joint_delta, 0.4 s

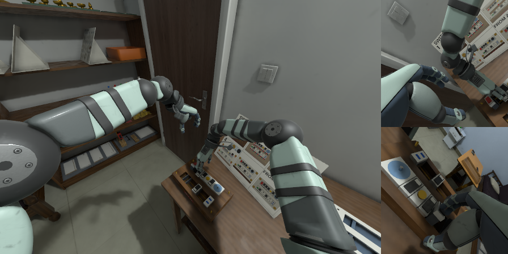R joints 117 25 29 72 18 -65 -134, 520 -201 865, 4 -5 -100, -45 89 -6, 52, tips 13 6 105, 20 73 106, 6 69 102, -8 34 55. L joints 140 -8 42 62 3 -49 -35, 531 -124 1117, 1 -1 -100, -43 90 -1, 54, tips 12 -6 105, 20 -73 105, 5 -72 106, -8 -34 55. Torso joints 664. Base. Camera 130 -20 1415, 79 -21 -58, -26 -97 0

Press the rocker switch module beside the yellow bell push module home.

R532505497516508485517503t500500500i499497500m497507507r500500499 L508503503509501502502499t500499500i500500500m500500500r500500500 B500500500
